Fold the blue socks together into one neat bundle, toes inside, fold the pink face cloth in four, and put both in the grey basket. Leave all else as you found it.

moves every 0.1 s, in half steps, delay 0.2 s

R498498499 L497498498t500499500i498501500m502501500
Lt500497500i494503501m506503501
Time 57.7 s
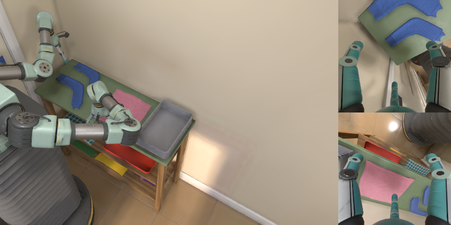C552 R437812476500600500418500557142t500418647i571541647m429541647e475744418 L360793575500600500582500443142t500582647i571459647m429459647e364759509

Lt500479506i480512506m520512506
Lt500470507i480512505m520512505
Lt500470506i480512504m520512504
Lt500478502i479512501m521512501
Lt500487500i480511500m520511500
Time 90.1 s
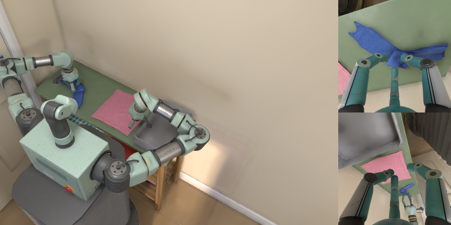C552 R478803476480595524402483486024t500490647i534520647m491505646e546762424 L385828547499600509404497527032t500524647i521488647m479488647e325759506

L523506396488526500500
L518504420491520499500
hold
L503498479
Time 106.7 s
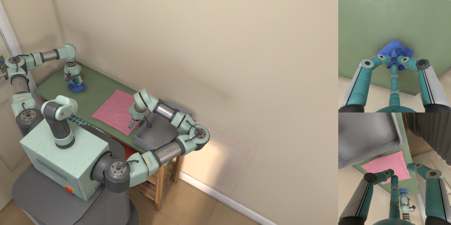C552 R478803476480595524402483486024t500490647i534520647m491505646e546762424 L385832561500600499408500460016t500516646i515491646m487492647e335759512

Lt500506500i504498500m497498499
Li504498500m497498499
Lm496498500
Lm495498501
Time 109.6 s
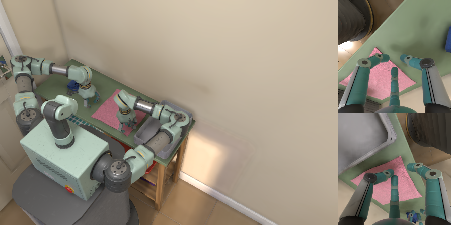C552 R467826482503600510400503500024t500490647i534520647m491505646e527767445 L413829519502600507427497569029t500523646i519489647m480489646e342760516

R496512500499502497500 L520500465502528501500
L507498483500512500500
L502498492
R501498498500500500500
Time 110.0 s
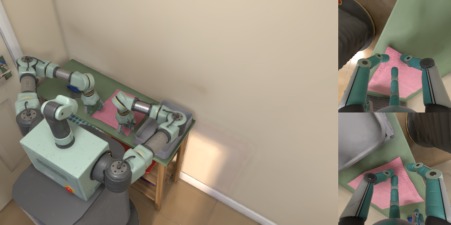C552 R465830483505600508400504501024t500490647i534520647m491505646e525769446 L419830510504600508449495586029t500523646i519489647m480489646e348762517

hold
hold
Lt500498500i504498500m504502500
R500496496 Lt500496501i503498499m503502500
Li503498499
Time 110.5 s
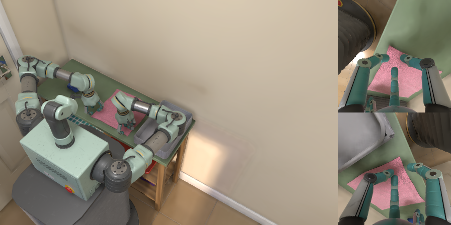C552 R465830483505600508400505501024t500490647i534520647m491505646e525769446 L419830510505600508451496587029t500523646i519489647m480489646e348762517

Lt500496501i504498500m503502501
Lt500496501i505497501m503502501
Lt500496501i505497501
R501498498 Lt500495500i505497500m503502500
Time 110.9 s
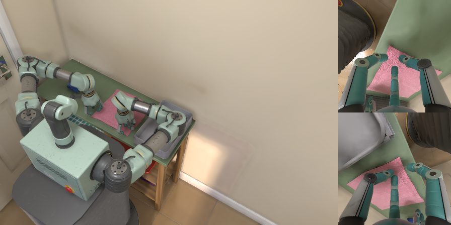C552 R465830483505600508400505501024t500490647i534520647m491505646e525769446 L419830510505600508451496587027t500519647i523487646m483490647e348762517

Lt500493499i505497500m503502500
Li505497500m503502500
Li505497500m504502500
Li504498500m504502499
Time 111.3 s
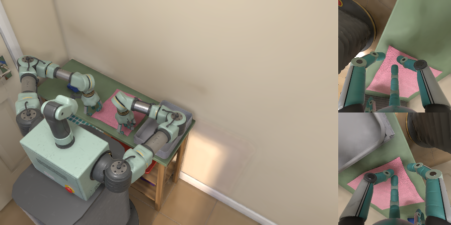C552 R465830483505600508400505501024t500490647i534520647m491505646e525769446 L419830510505600508451496587025t500513648i528484646m486492647e348762517

hold
hold
R502520497 L501518498
R503538495499498502500 L500538500500498500500
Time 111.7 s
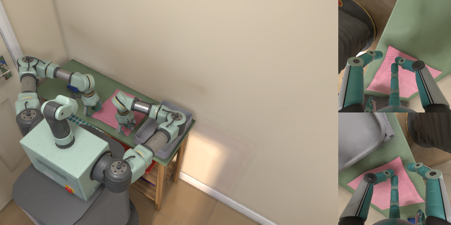C552 R465830483505600508400505501024t500490647i534520647m491505646e525769446 L419830510505600508451496587023t500510647i534481647m490495647e348762517

R503550495 L500550500m501500500
R503544495 L500544500
R502536497 L499536497
R502528497 L500530496
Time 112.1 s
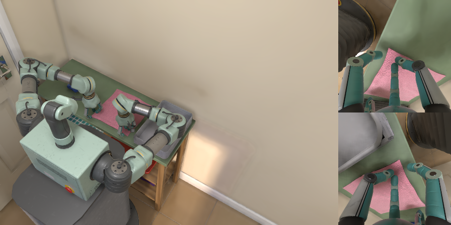C552 R466836483504600507400504500024t500490647i534520647m491505646e525773446 L419835510504600507450496587023t500510647i534481647m491495647e348765517

R501520498
hold
L501502498
R501504498
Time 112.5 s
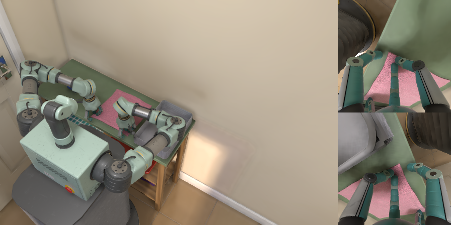C552 R466840483504600507400504500023t500490647i534520647m491505646e525776445 L419840510504600507450496587022t500510647i534481646m492495647e348768517

Ri501501500
hold
Rt500505500i496498500m504498500 Lt500494500i496502501m504502500
R503502499 L502502501
R502500501t500505500m504498500 Lt500494500m504503500
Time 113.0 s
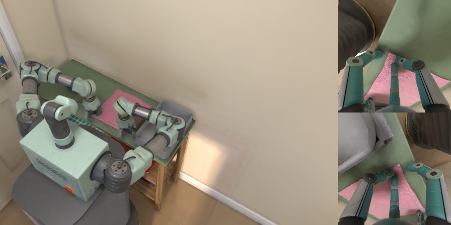C552 R466840483504600507400504500023t500490647i534520646m492505646e525776445 L419840510504600507450496587022t500510647i534481646m492495647e348768517

Rt500506500i496498501m505497500 Lt500494499i495502500m505503499
Rt500506499i496498500 Li495502500m506504499
R501502498i496498500m505496499 Li495502500m506505499
Ri496497500 Li496503500
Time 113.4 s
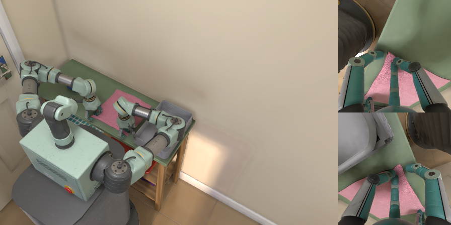C552 R466840483504600507400504500016t500494647i530518646m494504647e525776445 L419840510504600507450496587015t500504648i531482647m494495648e349768517

Ri496498500m505495498 Li496503500
Ri496498500 Li496503500
Rt500505498i496498500 Li495502500
Ri496498500 Li495502500
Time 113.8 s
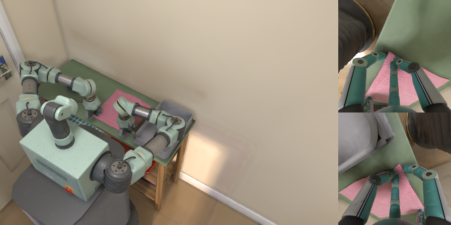C552 R466840483504600508400504500012t500495648i526515647m496505648e525776445 L419840510505600508450496587011t500505649i526485647m496495649e348768517

Ri496497500 Li495503500
Ri496497500 Li495503500
Ri496497500 Li495504500
Ri495498500 Li494504500
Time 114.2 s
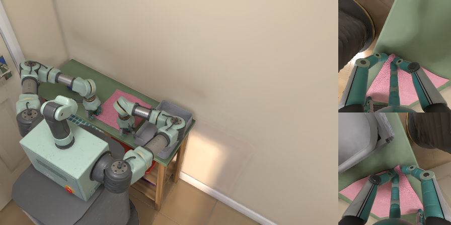C552 R466840483504600508400504500008t500495649i522513647m496504649e525776445 L419840510505600508450496587009t500505649i522487647m496495649e348768517

Ri495498500 Li494504499
Ri494497500 Li493504499
Ri494497499 Li492504499
Ri494497499 Li495503499
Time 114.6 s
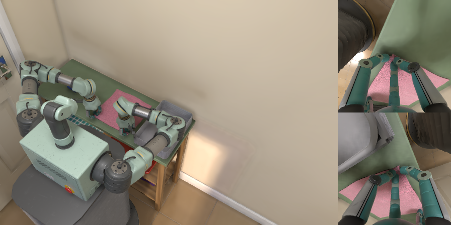C552 R466840483504600508400504500006t500495649i519511647m496504649e525776445 L419840510505600508450496587006t500506649i519489648m495495649e348768517

Ri494497499 Lt500490496i492505496m510507494
Lt500486493i487508492m516510490
Ri495498500 Lt500483491i483510490m520513487
Ri494497500
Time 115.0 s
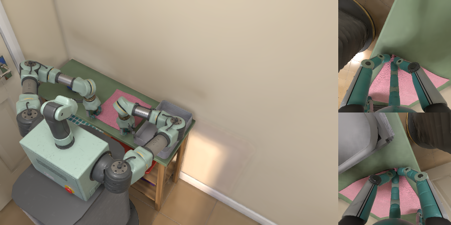C552 R466840483504600508400504500002t500495649i514507647m496505649e525776445 L419840510505600508450496587004t500505649i517490649m495496649e348768517

Ri494497499
Ri493497499 Li489507494
Rt500509496i492496496m508493495
Rt500513493i487493492m514490491
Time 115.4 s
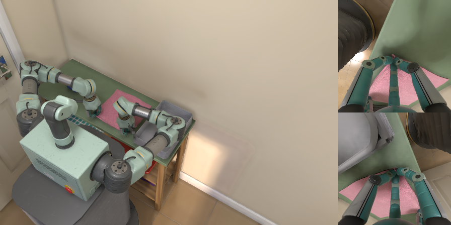C552 R466840483504600508400504500000t500494649i512506649m496504649e525776445 L419840511505600508450496587000t500504649i511493645m496495649e348768517

Rt500517491i482491489m518487487
hold
Ri487493491
R502500497 L499500497
R503490499 L500490500
R506476506i487493492 L507476508
R512458519501500498500 L513458521502500501500
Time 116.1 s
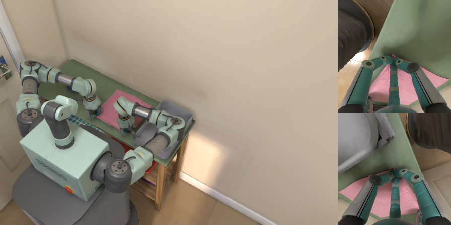C552 R466840483504600508400504500000t500496648i507504646m496505649e525776445 L419839511505600508450496587000t500504649i511493645m496495649e348768517

R521442535504500498500 L523442536503500499500
R529432549 L532432548505500499500
R538430563506500497500 L540430560
R543434573506500497500 L546436573506500497500
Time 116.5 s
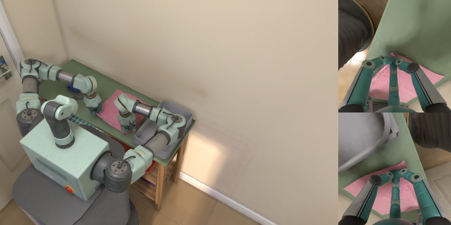C552 R468835486505600508400505500000t500496648i507504646m496506649e525772445 L421835514505600508450495587000t500504649i511493645m497494649e349765518

R550446582507500495500t500502498i501501501m501495498 L550446582506500497500
R553462588507500495500t500500498m500496498 L553464588509500496500
R557482593510500494500t500501498i500501500m501496497 L556482592509500496500
R556504595510500494500t500504497i498499499m504495496 L556506592510500494500
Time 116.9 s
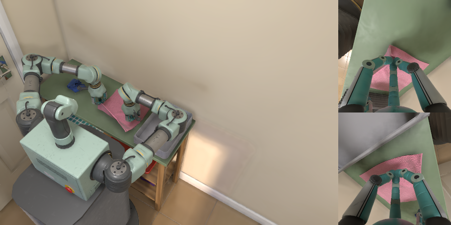C552 R474825497506599511400506501000t500495649i508504646m496506649e525764447 L427825524506599511450494586000t500504649i511493645m497494649e354759519

R556522592510500494500t500506497i495498498m506494496 L555522589510500494500
R552534583507500495500i495498498 L550534582
R546540573507500495500t500505497m506495496 L543540573507500495500
R539544564506500497500 L539544564507500495500
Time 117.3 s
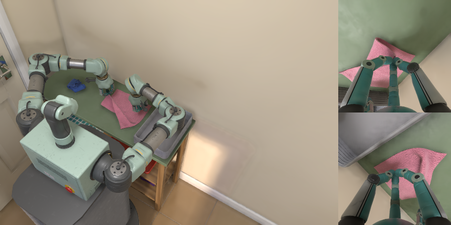C552 R483824512509598515400509501000t500494648i509504646m495505648e522762449 L436825539508599515450491586000t500504649i511493645m497494649e362761521

R535542555506500497500 L533542556
R528536544506500497500 L526536543506500497500
R524530535 L521528535
R518526529m505496497 L516524528
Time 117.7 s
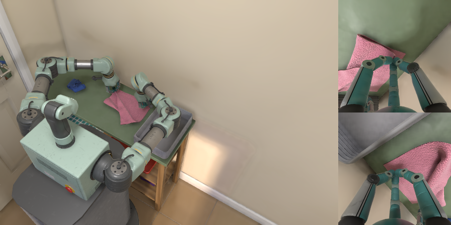C552 R489831524511598518401511501000t500494647i508504646m495505648e518767452 L443832551510598518450489586000t500504649i511493645m497494649e369767521

R515520522503500499500 L513520521503500499500
R509512512503500499500t500504498 L509512512
hold
hold
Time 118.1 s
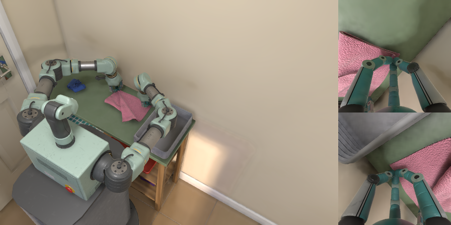C552 R493836530512597520401512501000t500494647i508504646m495505648e514770453 L446836557511597520450489586000t500504649i511493645m497494649e373770521

hold
R495476493
R486458488500502500500t500500498i498500498m501498497
R474448478499514502500t500492499i504503500m493503499
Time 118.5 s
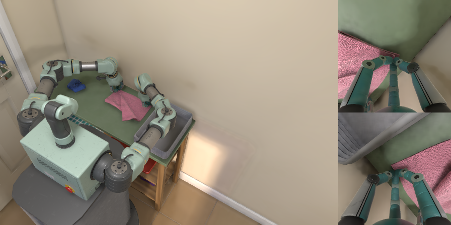C552 R493837531512597521401512501000t500494647i508504646m495505648e514771454 L446837558511597520450488586000t500504649i511493645m497494649e374771521

R460452465497530505500t500485499i509506500m487507499
R449460457496542507500t500485500i510506501m487508500
R440468452495550509500t500491500m491505500
R435476449495552509500
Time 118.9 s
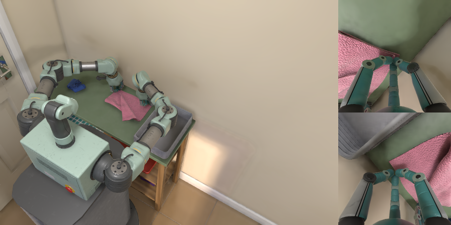C552 R490831528513597519401512507009t500487646i511506646m490507646e515767454 L446837558511597520450488586000t500504649i511493645m497494649e374771521

R433484448495554509500
R434492446493554508500
R434500446493554508500m500499500
R432506445492554509500t500501500
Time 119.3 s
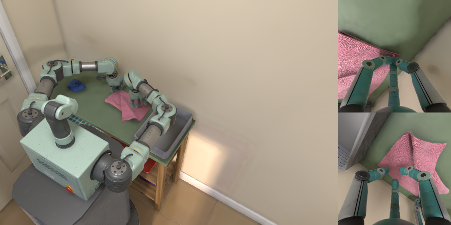C552 R480827521513598514406508534027t500478646i518510647m482512646e513765455 L446837558511597520450488586000t500504649i511493645m497494649e374771521

R432510445494552510500
R438512448495550509500
R446510453496544507500
R462506466497530505500
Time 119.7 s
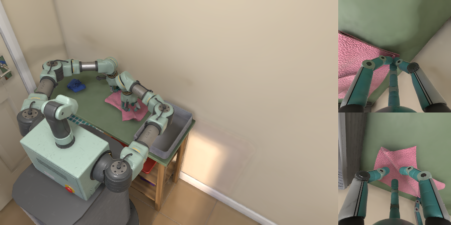C552 R470828512511599506420505559027t500478646i518510647m482511646e510767456 L446837558511597520450488586000t500504649i511493645m497494649e374771521

hold
R493498492499506502500
hold
hold
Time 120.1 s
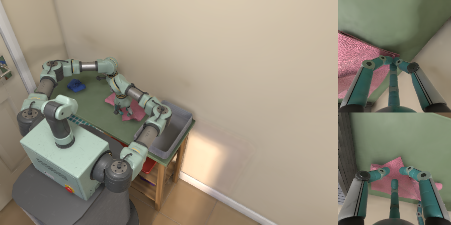C552 R462829506509600502433504574026t500479646i518510647m482511646e508771456 L446837558511597520450488586000t500504649i511493645m497494649e374771521

hold
R499498497t500504501i503502499m503498500
hold
Rt500504501
Rt500504501i504502500m503498500
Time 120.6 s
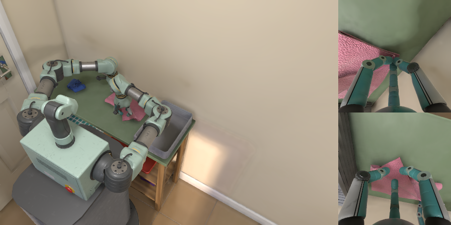C552 R462829506509600502433504574026t500479646i519511647m482511646e508771456 L446837558511597520450488586000t500504649i511493645m497494649e374771521

Rt500505500i505503500m503498500
Rt500506499
Rt500505499i505503501m503498501
Ri505503500m503498500
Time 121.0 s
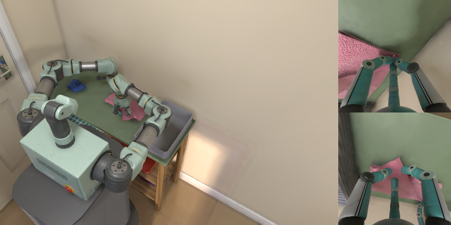C552 R462829506509600502433504574023t500485648i523513646m486509646e508771456 L446837558511597520450488586000t500504649i511493645m497494649e374771521

Ri505503501m503498500
Ri505503500m504498500
Ri505503500
Ri504503500m502499500
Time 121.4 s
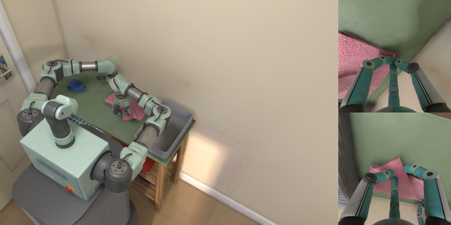C552 R462829506509600502433504574021t500490647i529516646m489507647e508771456 L446837558511597520450488586000t500504649i511493645m497494649e374771521

Ri503502500
hold
R502506497
R502522497
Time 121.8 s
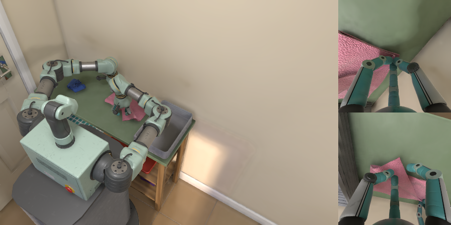C552 R462829506509600502433504574023t500490647i533520646m491505647e508771456 L446837558511597520450488586000t500504649i511493645m497494649e374771521

R502536497
R501542498
R501538498
R499530497500500500500
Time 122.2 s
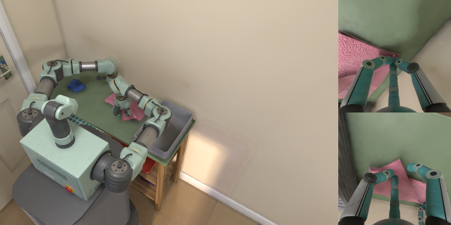C552 R462833506509600502433504574024t500490647i534520646m491505647e508773456 L446837558511597520450488586000t500504649i511493645m497494649e374771521

R499526497
R499522497
R499518497
hold
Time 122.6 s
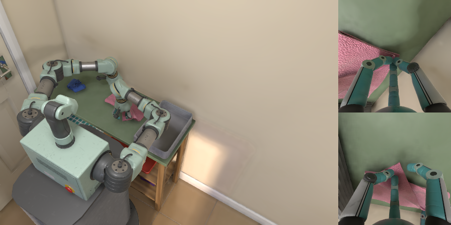C552 R462838506509600502433504574024t500490647i534520646m491505647e507777455 L446837558511597520450488586000t500504649i511493645m497494649e374771521

R502504497
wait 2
Rt500505500i497498501m505497500
R504504498
Rt500505500
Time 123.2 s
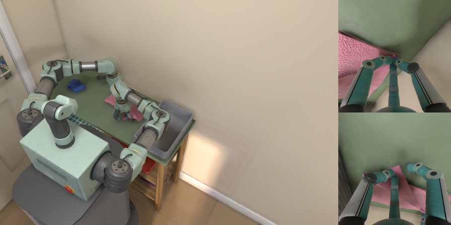C552 R462840506508600502433504574023t500490647i534519646m491505647e507778455 L446837558511597520450488586000t500504649i511493645m497494649e374771521

R506504497t500506499i496498500m506497499
Rt500506499i496498500m506497499
Rt500506499i496498500
Ri496498500
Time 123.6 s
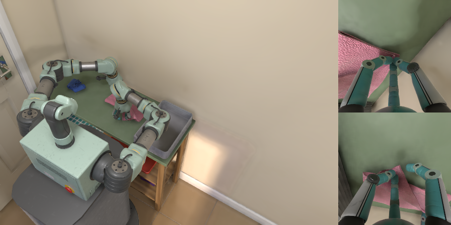C552 R462840506508600502433504574017t500494648i532518647m495504648e507778455 L446837558511597520450488586000t500504649i511493645m497494649e374771521

Ri496498500
Ri496498500m504495498
Ri496498500
Ri496498500
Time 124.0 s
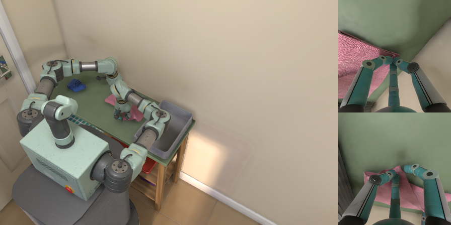C552 R462840506509600502433504574013t500495649i527516647m496505649e507778455 L446837557511597520450488586000t500504649i511493645m497494649e374771521

Ri496498500
Ri496497500
Ri496497500
Ri496497500
Ri496498500
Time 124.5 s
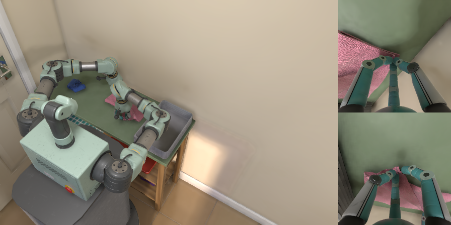C552 R462840506509600502433504574009t500495649i522513647m496505649e507778455 L446837557511597520450488586000t500504649i511493645m497494649e374771521

Ri495498500
Ri495498500
Ri495498500
Ri495498500
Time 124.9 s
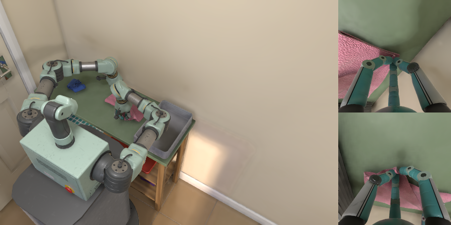C552 R462840506509600502433504574005t500495649i518510647m496505649e507778455 L446837557511597520450488586000t500504649i511493645m497494649e374771521

Ri495497500
Ri495497500
Ri494497500
Ri496498499
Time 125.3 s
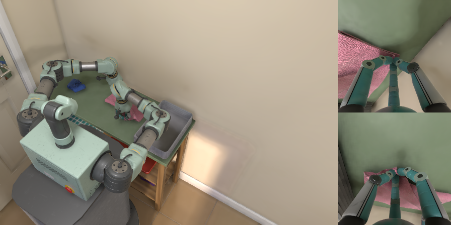C552 R462840506509600502433504574002t500494649i514508648m496505649e507778455 L446837558511597520450488586000t500504649i511493645m497494649e374771521

Rt500509495i492496495m509492494
Rt500514493i487493492m514489490
Rt500517491i483490490m518487487
hold
R502498497
R503488499
R513472505500496500500
R523454516501488498500
R537440524502476497500
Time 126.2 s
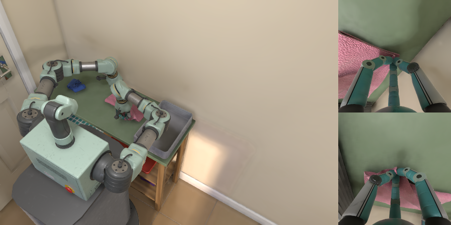C552 R463839507509600502433504574001t500495649i513507648m497505648e507778455 L446837558511597520450488586000t500504649i511493645m497494649e374771521

R546434533503466495500
R552440537506458494500i484490490
R556450539506456494500
R558466540507454492500
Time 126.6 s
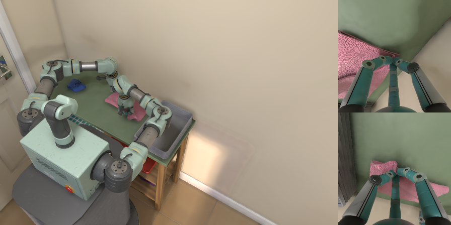C552 R467832510510599504426505567001t500495649i512508648m497505648e509771456 L446837558511597520450488586000t500504649i511493645m497494649e374771521

R559480541505454491500
R559498541505454491500
R559510541505454491500
R558526540506454494500
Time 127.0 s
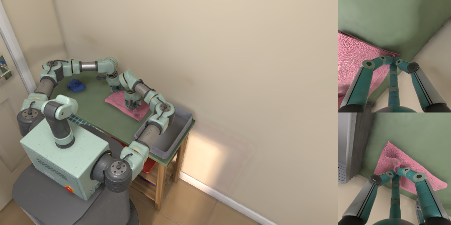C552 R476826517512599509412506548001t500495649i512508648m497505648e512765455 L446837558511597520450488586000t500504649i511493645m497494649e374771521

R558536540506454494500
R553540535506458494500
R547538531506462494500
R537534524506470494500
